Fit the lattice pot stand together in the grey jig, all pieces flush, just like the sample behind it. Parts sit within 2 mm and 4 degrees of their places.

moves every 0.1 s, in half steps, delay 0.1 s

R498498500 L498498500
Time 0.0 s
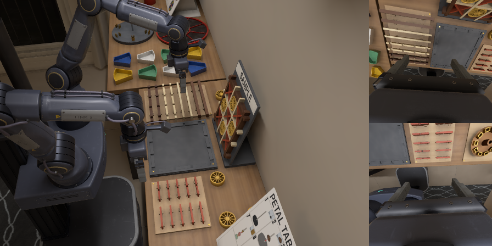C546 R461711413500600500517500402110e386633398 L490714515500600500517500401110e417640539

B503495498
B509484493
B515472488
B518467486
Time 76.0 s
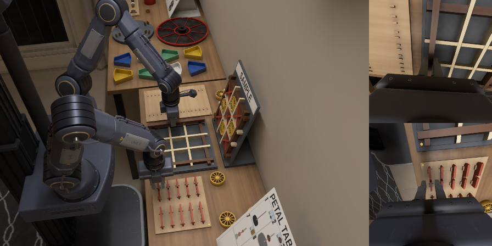C546 R469759424499600500599501513022e435639391 L481758502499600507513507401011e435644527

R496526500 L498514500
R498518500 L498512500
R500510500500500500478 L498510500
L498508498
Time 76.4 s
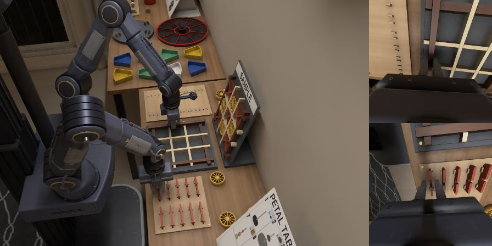C546 R469763424500600500599500513022e438640393 L481761502499600507513507401011e437645526

hold
L500500496498500500500
L500500496496500500500
L500502496494500499500
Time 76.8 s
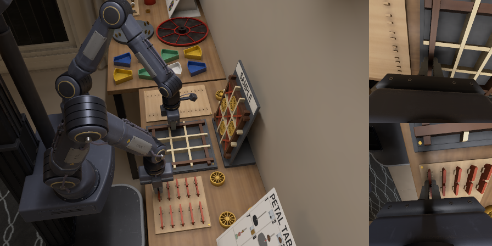C546 R469764424500600500599500513006e439640393 L481763502499600507513507401011e437646526

L500504498492500499500
L498506500492500499500
L498506500492500499500
hold
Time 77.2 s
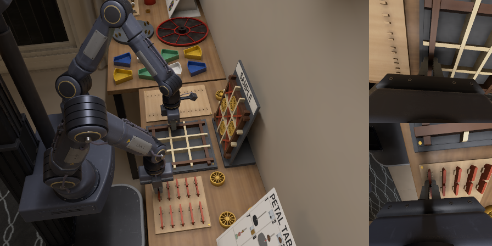C546 R469764424500600500599500513005e439640393 L481763502499600502513502401011e437646529

hold
L498502500500500500511
hold
hold
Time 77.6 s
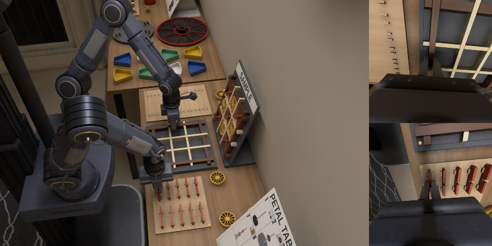C546 R469764424500600500599500513005e439640393 L481763502500600500513500401011e437646530

hold
L498496500
L498478500
R498496500 L500460504500500498540
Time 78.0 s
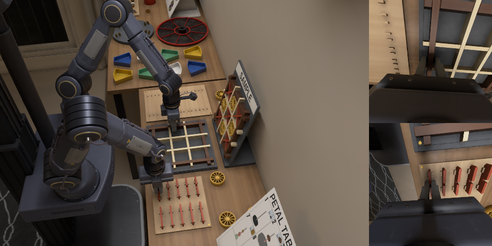C546 R469764424500600500599500513005e439640393 L481763502499600500513500401022e437646530

R498478500 L515450517500500498540
R498458504500498500500 L533456533500500500534
R500452520500488500500 L553474552500500498500
R503456540500476500500 L568494562
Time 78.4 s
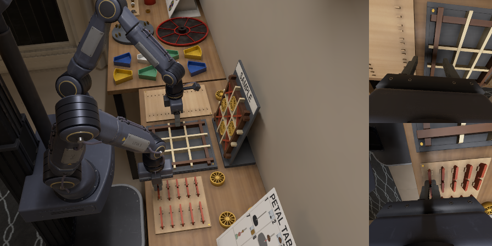C546 R469758425500600500599500515005e435638391 L486754507500600500513500401070e433644533

R506474550500470500500 L574504568502500498500
R507488554500466500500 L574504568502500496500
R505496554500464500500 L572504568
R505496556500464500500 L574504570
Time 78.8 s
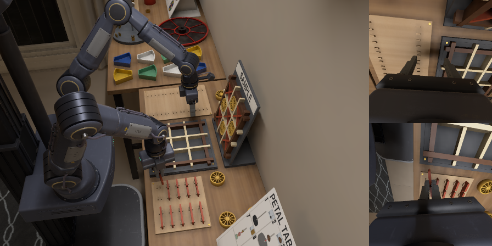C546 R471753435500600500593500538005e435638393 L502755521502600500513500401070e438649537

R505496556500466500500 L574504568502500496500
R505496556500466500500 L572504566
R505496556502466500500 L572504568502500496500
R505498556502466500500 L572504568500500496500
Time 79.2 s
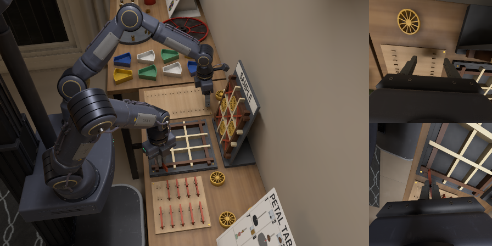C546 R472753448500600500580500561005e441640398 L518756537504600501513500401070e446658542

R506502552500466500500 L568502562500500496500
R504508550500468500500 L561502555502500496500
R503520534500478500500 L546502542
R501528516502490498500 L528500528
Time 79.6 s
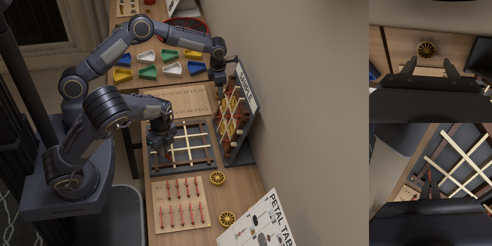C546 R473754459499600500563500578005e448643404 L532757550506600501513500401070e454671545

R498520504 L515498513
R498506500
R498500498500500500500
hold
L498500498
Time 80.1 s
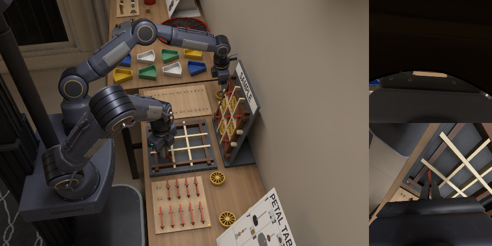C546 R474758460500600501561499579005e451645407 L535757552506600501513500401070e456676545

R498500498 L496512498
R498504498 L496522498
R498508498 L496526500
R500510500 L496524500500500498500
